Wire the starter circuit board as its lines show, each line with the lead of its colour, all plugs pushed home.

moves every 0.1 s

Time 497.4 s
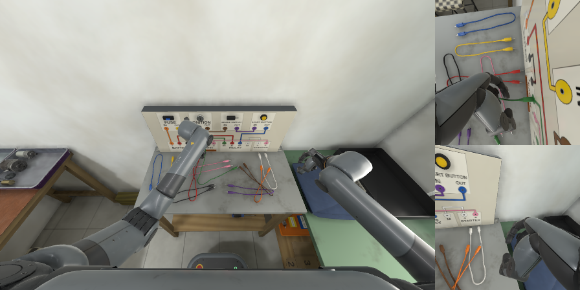C549 R589631337465593513557510582010t517528608i526565609m506544575r487540566e617590222 L485646371559567546562427527011t517472608i526434609m506456575r487460566e445614273 E500549

L522503485506524517500e493500499
L523505487507524517500e492499502
L523505488508524516500e484495507
L523506488508524515500e484494508
L522507487508524514500
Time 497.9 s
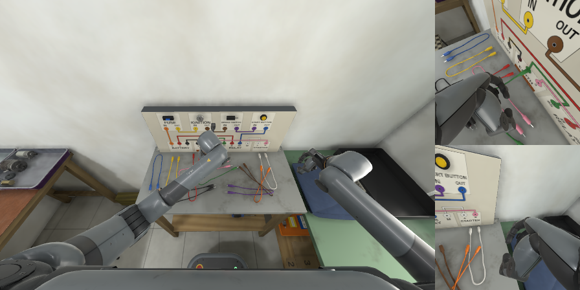C549 R589631337465593513557510582010t517528608i526565609m506544575r487540566e617590222 L497649363552580530585451483011t517472608i526434609m506456575r487460566e439613275 E500549

L523505488509524514500
L523505487510523514500
L523506487511524514500
L523505488511525513500
L524505488511524512500
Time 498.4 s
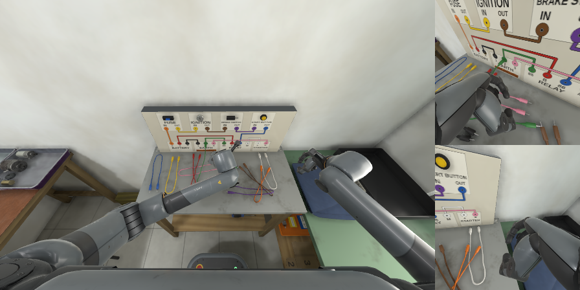C549 R589631337465593513557510582010t517528608i526565609m506544575r487540566e617590222 L510652356541588524576482438011t517472608i526434609m506456575r487460566e436611277 E500549

L523507488512524512500
L523509488512524511500
L520513489511521509500
L516516491509517507500
L510517495506510504500
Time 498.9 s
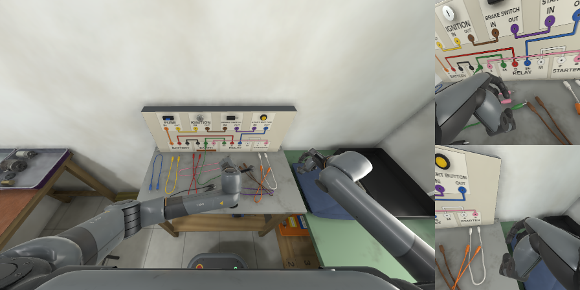C549 R589631337465593513557510582010t517528608i526565609m506544575r487540566e617590222 L521659351533590527545510411011t517472608i526434609m506456575r487460566e435610278 E500549

L504516498502504502500e502499501
L501510499
hold
hold
hold
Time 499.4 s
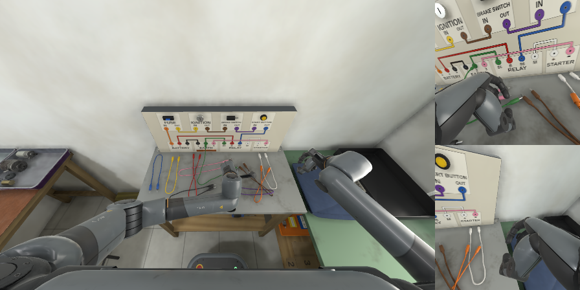C549 R589631337465593513557510582010t517528608i526565609m506544575r487540566e617590222 L522663350532590528542513410011t517472608i526434609m506456575r487460566e436610278 E500549

L498503504500499500500t500498500i500503500
L497507509500497500500t500499499i500502499
L495514514501495499500t500496498i499504498m500500499r500500499
L494520517501495499500t500497500i500502500m500500501r500500501
L496518512500496500500t500499499i500503499m500500499r500500499
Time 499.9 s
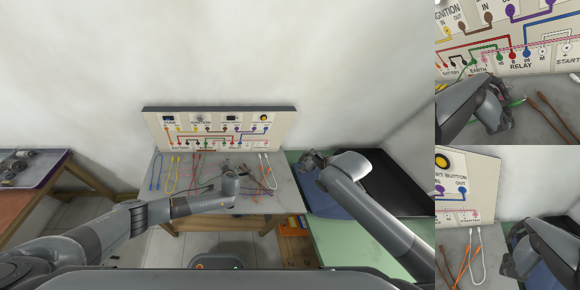C549 R589631337465593513557510582010t517528608i526565609m506544575r487540566e617590222 L520670357531590531548513413005t517469607i525438608m506456575r487460567e439610278 E500549

L499510505t500501501i500501501m500500501r500500501
L499506501t500501500i500501500
L499504499t501496499i500504499m500500498r500500498
L500503499t500499500i500501500m500499500r500499500
L500502500t499500501i500498501m500500501r500500501
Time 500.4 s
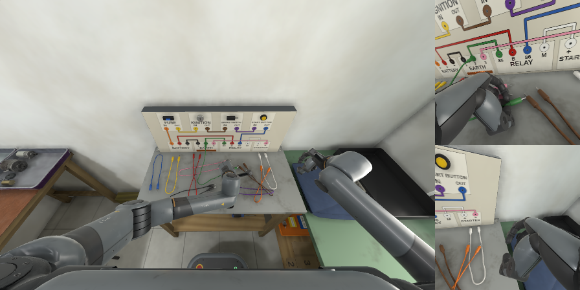C549 R589631337465593513557510582010t517528608i526565609m506544575r487540566e617590223 L520673357531590531548513414003t518467607i525441608m506456574r487459566e441611279 E500549

Lt499501501m500500501r500500501
hold
Li500498501
Lt500502501
hold
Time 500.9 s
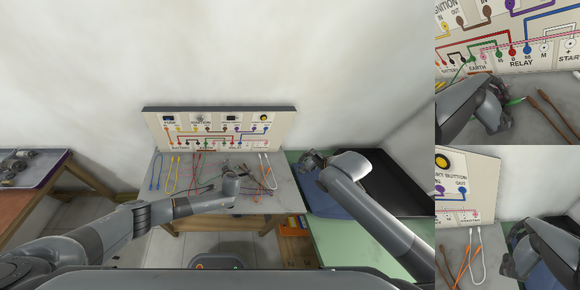C549 R589631337465593513557510582010t517528608i526565609m506544575r487540566e617590222 L520673357531590531548513414004t518467607i525438609m506456575r487460567e441611279 E500549

Li500499501
Lt499502501
hold
Lt499502502
hold
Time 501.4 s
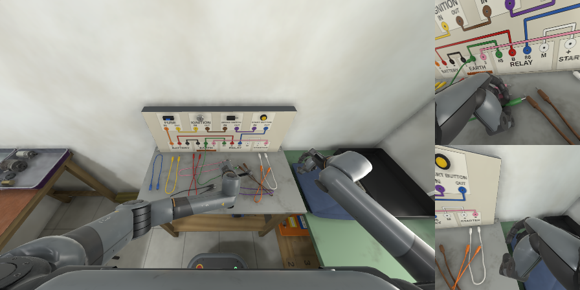C549 R589631337465593513557510582010t517528608i526565609m506544575r487540566e617590222 L520672357531590531548513414005t517468607i525438609m506456575r487460567e441611279 E500549

Lt500496501i500505500
Lt500496500
Li500506499
Lt500497500i500506500
hold
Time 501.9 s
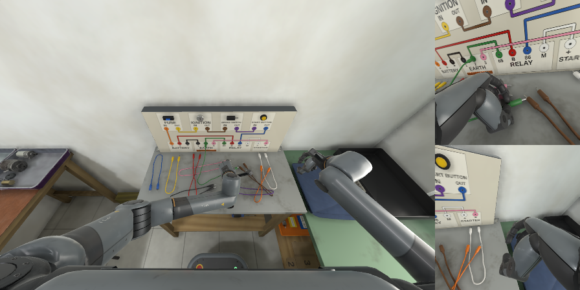C549 R589631337465593513557510582010t517528608i526565609m506544575r487540566e617590222 L520672357531590531548514414000t517464608i525444609m506456575r487460567e441611279 E500549

Lt500501499i500501499
Lt501497497i500503496m500500498r500500498
Lt501493496i499506495m500500497r500500497
Lt501492496m500500497r500500497
Lt501492497i499506498m500500497r500500497
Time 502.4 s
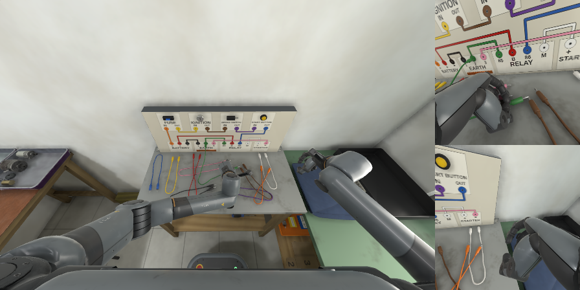C549 R589631337465593513557510582010t517528608i526565609m506544575r487540566e617590222 L520673357531590531548514414000t518460605i524449606m506456572r487460564e441611278 E500549

Li500505499m500500497r500500497
Lt501495498m500500497r500500497
Lt501494498i499505498m500500497r500500497
Li499506498m500500497r500500497
Lm500500497
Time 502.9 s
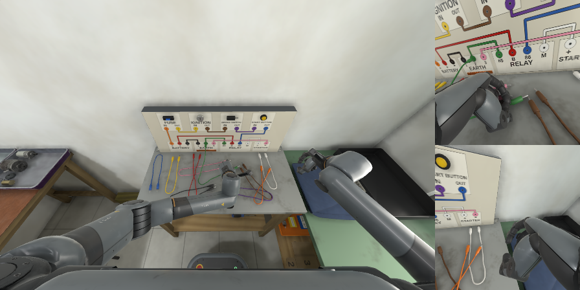C549 R589631337465593513557510582010t517528608i526565609m506544575r487540566e617590222 L520672357531590531548514414000t517459606i524450607m506456567r487460559e441611279 E500549

L499503500m500500497r500499498
Lt502493497i500506497
Lm500499498r500499499
L500501500r500499499
L500497500r500499499
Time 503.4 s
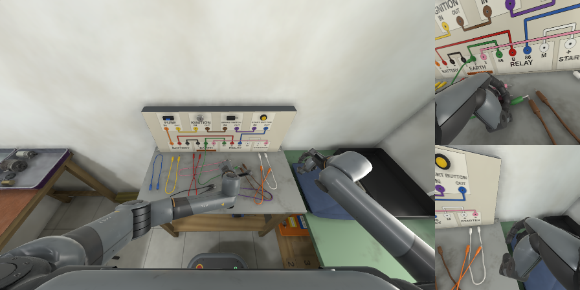C549 R589631337465593513557510582010t517528608i526565609m506544575r487540566e617590222 L520672357531590531548513414000t517459606i524450607m506455564r487458557e441611278 E500549

L500491501r500499499e496497504
L500484501499499499500t502493497i500507496e494496505
L499483500498498499500
hold
hold
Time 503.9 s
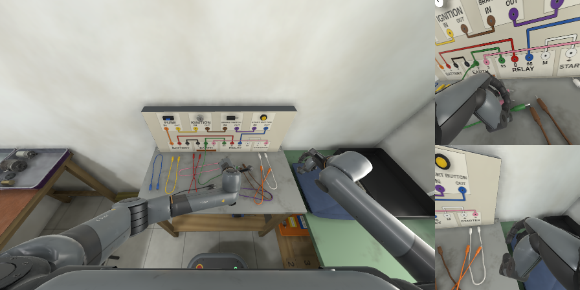C549 R589631337465593513557510582010t517528608i526565609m506544575r487540566e617590222 L520666357531590530550511414000t517459606i524450608m506455564r486457556e439610280 E500549

L500500500t502492497
Lt502495497i500505497m500500501r500500501
Lt501502499i501496499m500501505r500501505
Lt500510501i501488501m500501508r500500507
Lt500512501i501486502m500499507r500502508
Li501490502m500500506r500502506
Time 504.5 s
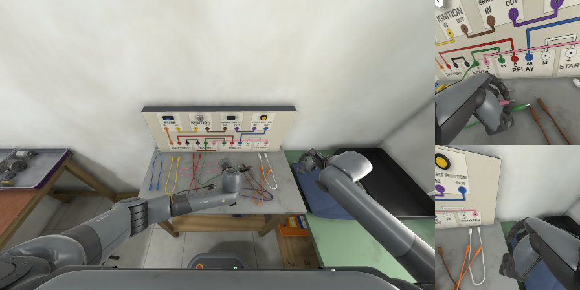C549 R589631337465593513557510582010t517528608i526565609m506544575r487540566e617590222 L520666357531590530550511414006t517469607i525438609m506455571r487459564e439610280 E500549

Lm500501504
Lm500501503
Lt500499501i500501500
hold
Lt500499500
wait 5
L500501500500502500500t500498500i500502500
L501503501501505500500t501499500i500503499m500500499
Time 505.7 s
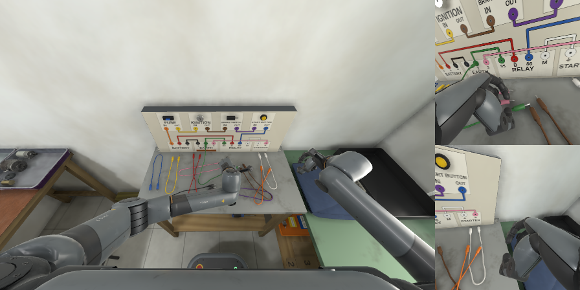C549 R589631337465593513557510582010t517528608i526565609m506544575r487540566e617590222 L520666357531590529549511414007t517470608i525437609m506456575r487460566e439610280 E500549

L502509502501510501500t500499500i500501500m500500499
L503514502501512501500t500499499i500502499
L502512502501508500500t501495498i500505498m500500498r500499498
L500509501t500499500i500499500m500500501r500500501
L500506500t500501501i500498501r500500501
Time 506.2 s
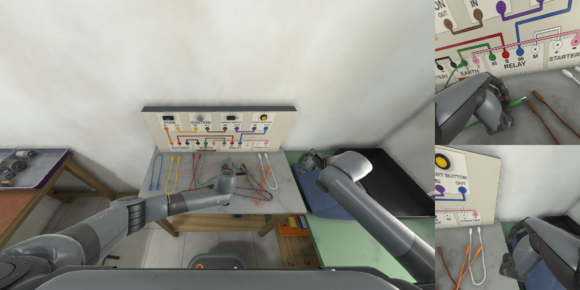C549 R589631337465593513557510582010t517528608i526565609m506544575r487540566e617590222 L521672358534590526536513408001t518466606i525442608m506456573r487460566e437609280 E500549

L500504499
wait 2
Lt499503502
hold
Lt499500501i500503500
Lt499497501i499505500
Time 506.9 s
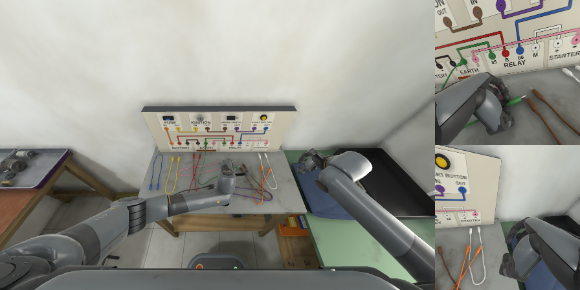C549 R589631337465593513557510582010t517528608i526565609m506544575r487540566e617590222 L521673358535590526536513408003t518467607i525439609m506456575r487460567e438609280 E500549

L500502500
Lt499497501i499505500
Lt500497501i500505500
Lt500501500i500502499
Lt501498498i500504496m500500498r500500498
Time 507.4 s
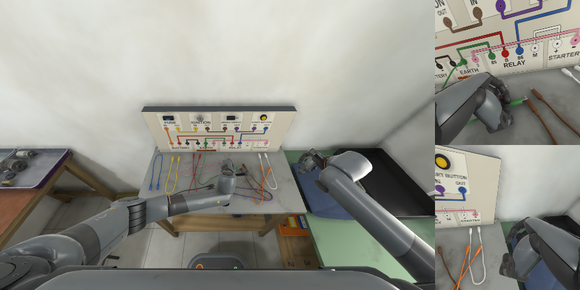C549 R589631337465593513557510582010t517528608i526565609m506544575r487540566e617590223 L521672358535590526536513408000t518464608i525444610m506456575r487460567e438609280 E500549

Lt501494496i500507494m500500497r500500497
Lt501492497i500508495
Lm500500497r500500497
Lt501492497m500500497r500500497
Lm500500497r500500497
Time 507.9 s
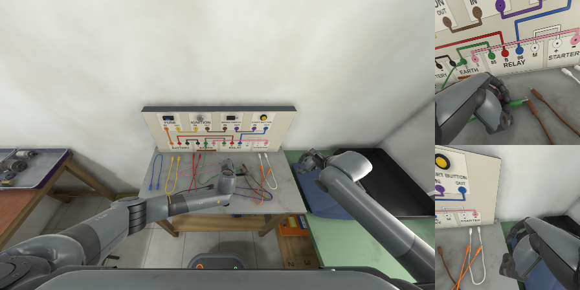C549 R589631337465593513557510582010t517528608i526565609m506544575r487540566e617590222 L521673358535590526536513408000t517464607i525445609m506456571r487460563e438609280 E500549

Li499509495m500500497r500500497
hold
Lm500500497r500499497
hold
L498503501m500500497r500499498
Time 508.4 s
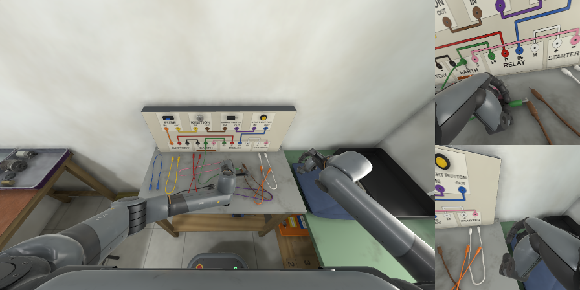C549 R589631337465593513557510582010t517528608i526565609m506544575r487540566e617590222 L521673358535590526536513408000t517464607i525445609m506456566r487459558e438609280 E500549

hold
L498502501
L498498501t502491497m500499498r500499499
L499493501
L500485500t501493497i499506497r500499499e494496504
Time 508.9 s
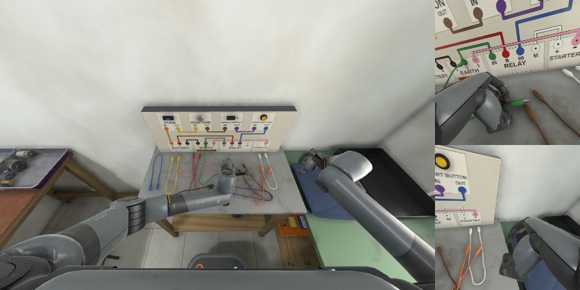C549 R589631337465593513557510582010t517528608i526565609m506544575r487540566e617590222 L521671358535590526536513408000t517463607i525447608m506455563r487458557e437609280 E500549

L499480500498498499500t501496498i500504498e494495505
L498478501492493496500t501497499e497497503
L497478502487487492500i500504498m500500501e501499502
L496482503483483489500r500500501
L496487503481481487500t501496498
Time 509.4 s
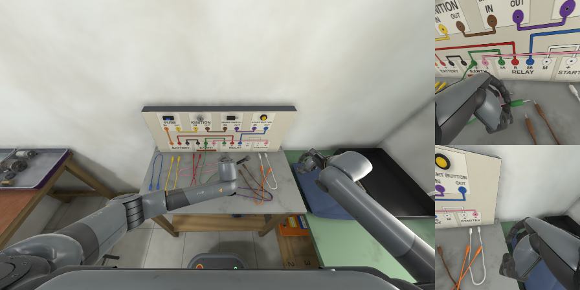C549 R589631337465593513557510582010t517528608i526565609m506544575r487540566e617590222 L520660359541589517553492415000t517463607i524447609m506455564r486457556e436608282 E500549

L496492503481480486500
L495494503482480485500
L495495503483480484500
L494496504483480483500e501500500
L494495504485480482500e495498503
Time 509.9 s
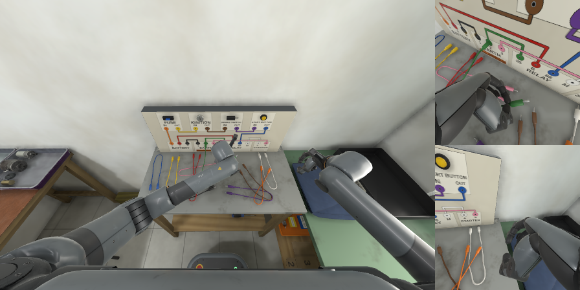C549 R589631337465593513557510582010t517528608i526565609m506544575r487540566e617590222 L518657360563577508569448450000t517463607i524447609m506455564r486457557e440610280 E500549

L494494504486480481500e496502497
L495496503487480480500e500506490
L496496503488480479500e499508487
L495495503489480478500t501495498i499505498e494507488
L495496503490481478500t501496498i500504498e491506487
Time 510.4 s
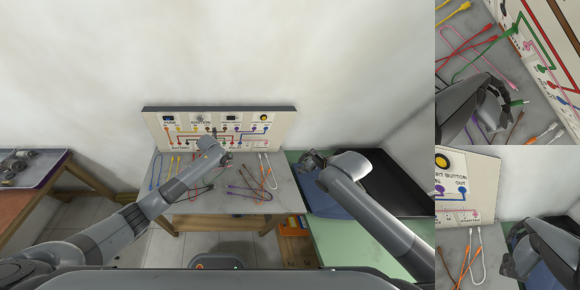C549 R589631337465593513557510582010t517528608i526565609m506544575r487540566e617590222 L516653362584550521553415492000t517463607i524447609m506455564r486457557e438612275 E500549

L495497505492481477500e495509483
L496498507493481477500
L498501510495484479500i500505498
L500503514497487483500t502494497i500505497
L502504516499492490500t502493497i500506496r500500499
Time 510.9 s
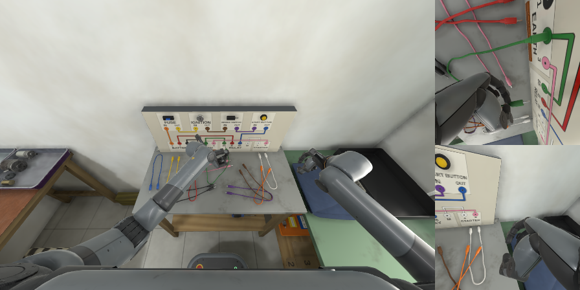C549 R589631337465593513557510582010t517528608i526565609m506544575r487540566e617590222 L515652368587518545514402514000t517463608i524447609m506455564r486457557e440617267 E500549

L503505516500497496500t502494497i500505497
L502503510500499499500t501495498i499504498
hold
Lr500500501
hold
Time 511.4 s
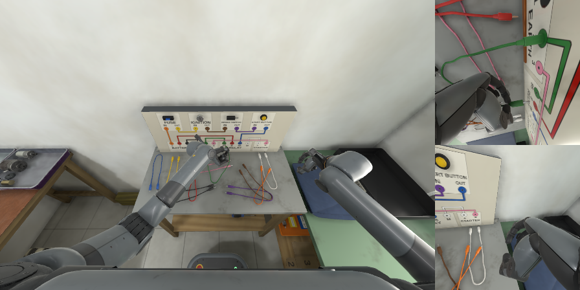C549 R589631337465593513557510582010t517528608i526565609m506544575r487540566e617590222 L515653372587515548509401514000t516463608i524447609m506455564r486457556e442616269 E500549

L500501500499500500500
L500502506494498497500
L501502510489496494500
L501501509489496494500
L500500506492497496500
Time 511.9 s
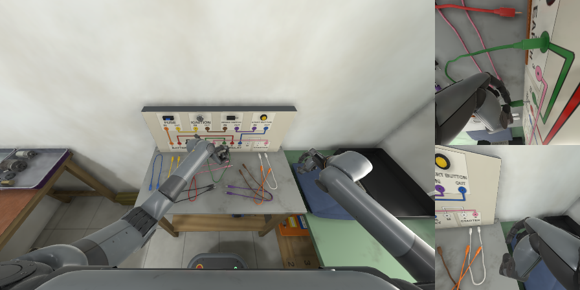C549 R589631337465593513557510582010t517528608i526565609m506544575r487540566e617590222 L516654375585515550502404527000t516463608i524447609m506455564r486457557e444614273 E500549

L500499505
L499499504499500499500
L498499503
L497500502
L495499501501499500500
